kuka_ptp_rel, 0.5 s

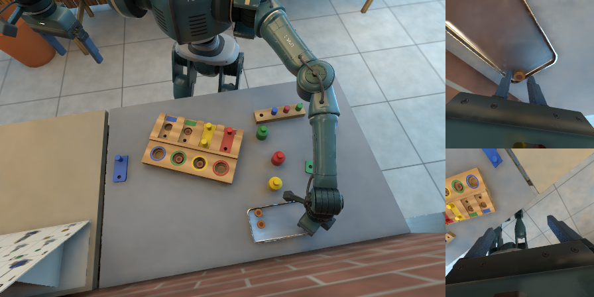R joints 137 49 -106 111 -55 98 -120, 364 -203 315, 0 0 -100, 0 -100 0, 110. L joints 87 46 -110 35 -85 66 -127, 587 566 28, 13 22 -97, -88 47 -2, 33. Torso joints 390. Base. Camera 694 323 728, -36 -13 -92, -28 96 -3

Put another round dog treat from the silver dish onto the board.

L: PTP_REL {A1 1.62, A2 0.78, A3 -0.08, A4 1.54, A5 -0.65, A6 1.24, A7 0.58}
